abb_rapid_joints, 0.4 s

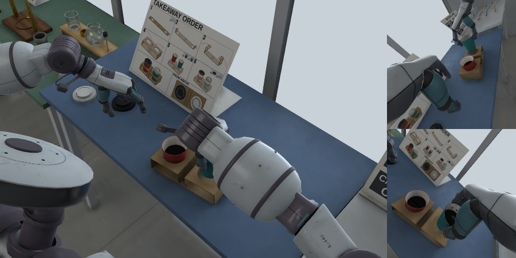R joints 126 47 -76 131 63 -88 70, 635 -63 146, 1 0 -100, 98 22 1, 66, tips 21 15 153, 30 101 155, 5 101 154. L joints 99 77 -49 127 97 -57 -6, 616 241 149, 12 -14 -98, -59 79 -18, 53, tips 21 -8 153, 22 -108 155, 8 -54 93. Torso joints 269. Base. Camera 9 -501 1067, 54 42 -73, 62 -79 0
T_ROB_R: MoveAbsJ [126.3,46.9,-76.1,131.3,63.4,-88.1,69.9], vmax, fine, tool0;
T_ROB_R: g_MoveTo 65.9;
T_ROB_R: Set_thumb [21.1,14.5,153.1];
T_ROB_R: Set_index [29.5,100.5,154.7];
T_ROB_R: Set_middle [5.3,101.2,154.2];
T_ROB_L: MoveAbsJ [98.8,77.3,-49.2,127.4,97.2,-56.9,-5.5], vmax, fine, tool0;
T_ROB_L: g_MoveTo 53.3;
T_ROB_L: Set_thumb [21.4,-7.6,153.2];
T_ROB_L: Set_index [21.8,-108.4,155.0];
T_ROB_L: Set_middle [8.4,-54.2,92.8];
Set_torso [269.2];
Set_base [0.0,0.0,0.0];

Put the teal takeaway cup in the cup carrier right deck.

T_ROB_R: MoveAbsJ [125.7,46.8,-76.4,131.4,62.8,-87.8,70.1], vmax, fine, tool0;
T_ROB_R: g_MoveTo 50.9;
T_ROB_R: Set_thumb [21.4,25.1,152.3];
T_ROB_R: Set_index [30.1,94.4,153.8];
T_ROB_R: Set_middle [5.5,97.3,153.4];
T_ROB_L: g_MoveTo 53.1;
T_ROB_L: Set_thumb [21.4,-8.0,152.8];
T_ROB_L: Set_index [21.7,-108.1,155.0];
